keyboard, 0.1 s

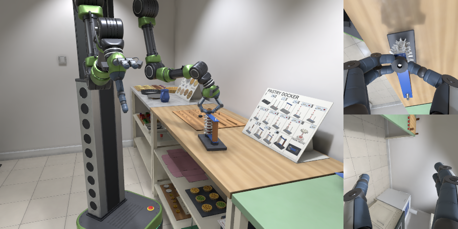R -125 107 675, 40 45 -79, 21 -89 -40, 126, tips 0 -75 146, 12 74 147, -12 74 147. L 203 331 1241, -2 100 1, 99 2 -14, 20, tips 0 19 128, 12 -18 130, -12 -18 130. Base. Camera 482, 0 26 96, 100 -1 0

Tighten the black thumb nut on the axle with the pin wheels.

L> e1 x15
